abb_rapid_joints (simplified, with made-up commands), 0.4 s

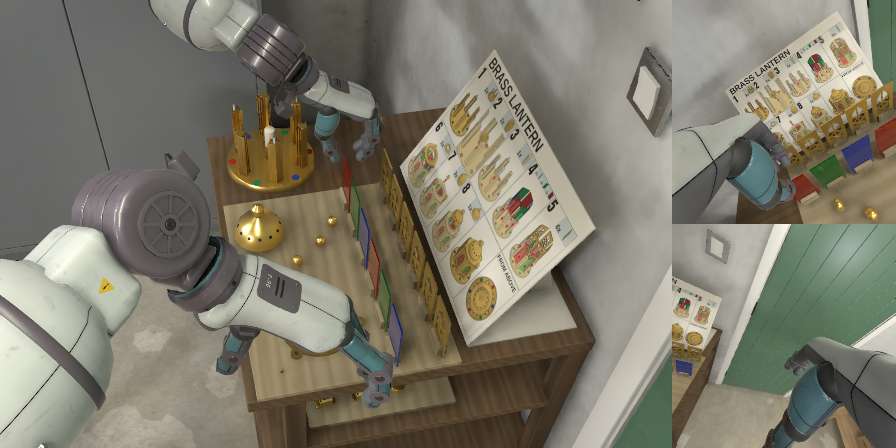R joints 79 97 -54 132 67 -81 64, 491 -488 429, 0 -1 -100, 90 -44 0, 119, tips 21 -14 152, 30 130 154, 6 130 155. L joints 81 38 -85 102 36 -66 67, 745 65 145, 4 -1 -100, -99 11 -4, 23, tips 21 -36 153, 29 -79 155, 6 -79 154. Torso joints 543. Base. Camera 382 -878 1109, 22 62 -75, 95 -32 2
T_ROB_R: MoveAbsJ [78.9,96.6,-53.7,132.3,67.3,-81.0,63.7], v10, fine, tool0;
T_ROB_R: g_MoveTo 119.0;
T_ROB_R: Set_thumb [21.3,-13.6,151.9];
T_ROB_R: Set_index [29.9,129.6,153.6];
T_ROB_R: Set_middle [5.8,130.3,154.5];
T_ROB_L: MoveAbsJ [80.8,38.0,-84.9,101.6,35.6,-66.0,66.9], v10, fine, tool0;
T_ROB_L: g_MoveTo 22.8;
T_ROB_L: Set_thumb [21.4,-36.0,153.4];
T_ROB_L: Set_index [29.4,-79.0,155.1];
T_ROB_L: Set_middle [5.5,-79.5,154.2];
Set_torso [543.3];
Set_base [0.0,0.0,0.0];

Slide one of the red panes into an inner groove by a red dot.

T_ROB_R: Set_thumb [21.2,-13.5,151.9];
T_ROB_R: Set_middle [5.7,130.2,154.5];
T_ROB_L: MoveAbsJ [79.1,37.5,-86.2,100.0,33.2,-63.9,68.0], v100, fine, tool0;
T_ROB_L: Set_thumb [21.6,-36.0,153.4];
T_ROB_L: Set_index [29.5,-78.9,155.1];
T_ROB_L: Set_middle [5.6,-79.6,154.2];
Set_base [0.0,-0.1,0.0];
